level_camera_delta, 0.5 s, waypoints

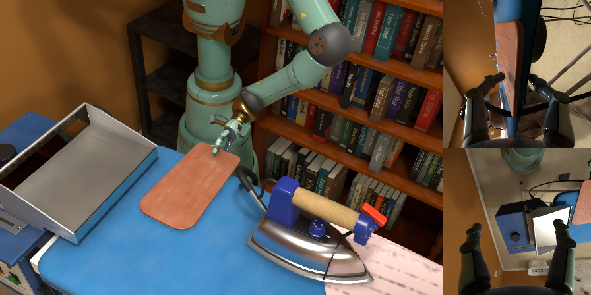R -287 403 920, 0 100 0, 81 0 -59, 83, tips 0 -50 96, 0 49 97. L -6 702 726, -48 30 -83, 15 95 26, 28, tips 0 20 96, 0 -20 97. Camera 700, 0 68 73, 100 -1 0

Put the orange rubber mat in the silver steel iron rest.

R500500500500500500500 L500494500500501501483t500491500i500509500
